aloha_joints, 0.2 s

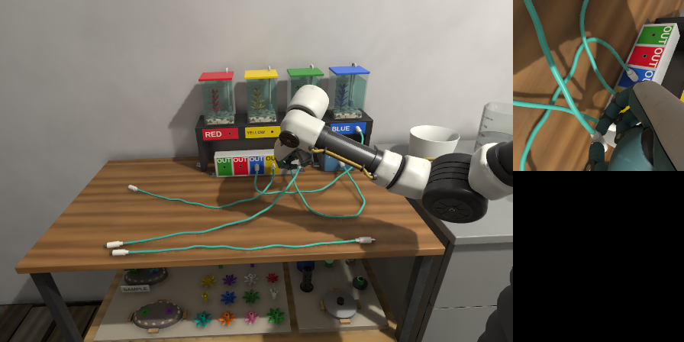R joints 27 25 85 -3 -89 -22, 486 -503 72, -33 -55 -77, 93 -4 -36, 2, tips 17 34 107, 19 57 108, 7 46 62, -10 44 55, -22 42 50. Torso joints 337. Base. Camera 334 230 466, 31 -82 -48, -94 -34 -4
[0.467, 0.438, 1.487, -0.052, -1.555, -0.377, 0.02, 0.017, 0.034, 0.107, 0.019, 0.057, 0.108, 0.007, 0.046, 0.062, -0.010, 0.044, 0.055, -0.022, 0.042, 0.050, 0.337, 0.000, 0.000, 0.000]

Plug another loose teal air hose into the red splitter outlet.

[0.468, 0.437, 1.486, -0.052, -1.555, -0.378, 0.00, 0.019, 0.044, 0.102, 0.020, 0.048, 0.103, 0.007, 0.046, 0.062, -0.010, 0.043, 0.056, -0.022, 0.042, 0.050, 0.337, -0.001, 0.000, 0.039]
